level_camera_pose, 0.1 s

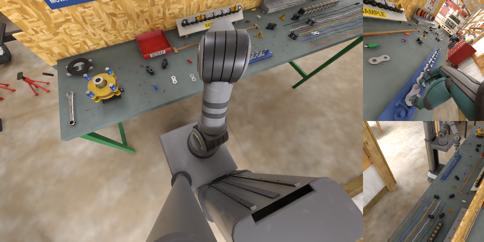R 206 519 543, -11 99 13, 92 5 38, 33, tips 13 16 104, 20 63 105, 5 62 105. Base. Camera 579, 0 93 36, 100 0 0
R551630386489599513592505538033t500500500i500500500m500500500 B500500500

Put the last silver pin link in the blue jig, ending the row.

R552630386489598513592506539019t500507498i499497500m500497499
